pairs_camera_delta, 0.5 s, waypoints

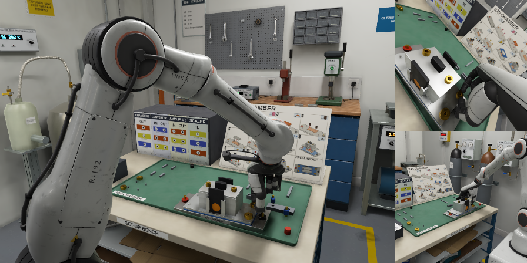R 183 237 856, 1 98 21, 12 -21 97, 5, tips 19 48 154, 26 84 155, 9 63 89, -14 60 80, -31 59 73. Base. Camera 491, -3 -96 -27

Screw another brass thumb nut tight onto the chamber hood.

position x=-2 y=-1 z=+1 rotation rx=+0.6 ry=+10.4 rz=+2.5 grip=-5 thumb thumb_x=+7 thumb_y=+16 thumb_z=-6 index index_x=+2 index_y=-11 index_z=-6 middle middle_x=+0 middle_y=+0 middle_z=+0 ring ring_x=+0 ring_y=+1 ring_z=+0 little little_x=+1 little_y=-1 little_z=+1 | base forward=+0 left=+0 turn_left=+0.0
